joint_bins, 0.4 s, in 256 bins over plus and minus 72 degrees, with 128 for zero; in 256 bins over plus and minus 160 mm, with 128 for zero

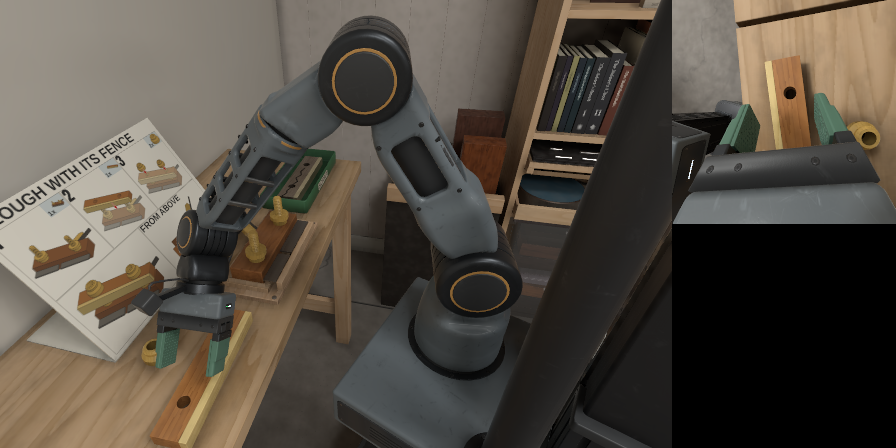R joints -28 24 118 57 52 52, 359 298 77, -27 60 -75, 92 40 -1, 69. Torso joints 476. Base. Camera -30 461 580, 47 -66 -59, -82 -57 -2

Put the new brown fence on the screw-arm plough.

128 138 129 138 122 115 186 128 128 128 128
